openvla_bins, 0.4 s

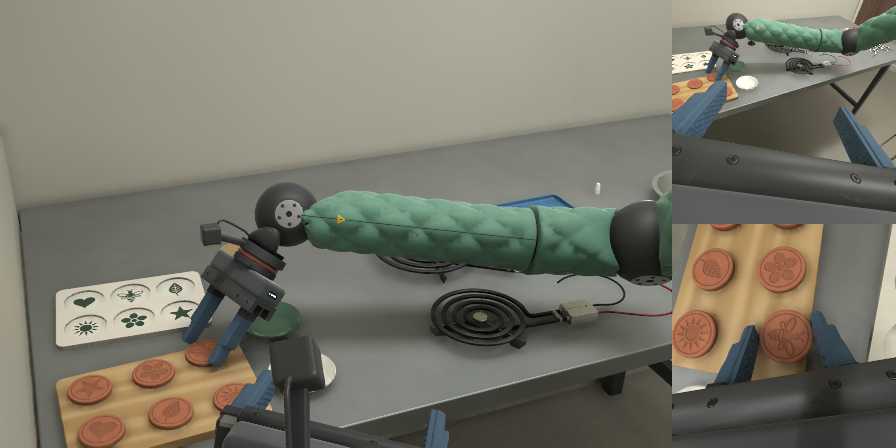R -176 163 1110, -53 85 -6, -66 -36 66, 54. L 8 129 572, 18 -20 96, 97 20 -14, 110. Camera 702, 1 -88 -47

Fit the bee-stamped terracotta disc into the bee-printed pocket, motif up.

124 107 122 128 140 136 114 128 128 128 128 128 128 255
